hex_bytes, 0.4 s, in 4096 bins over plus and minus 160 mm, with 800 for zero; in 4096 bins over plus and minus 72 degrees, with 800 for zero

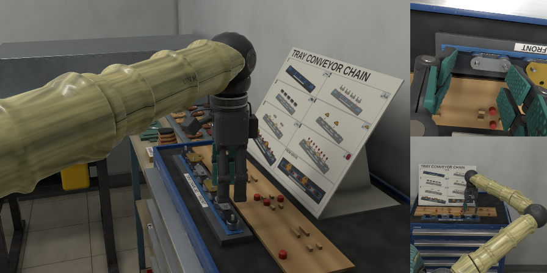R 39 354 692, 0 100 -1, -11 1 99, 59. Camera 1400, 0 35 94, 100 1 0

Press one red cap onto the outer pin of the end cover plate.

63754A8007FE7FFC21C4C
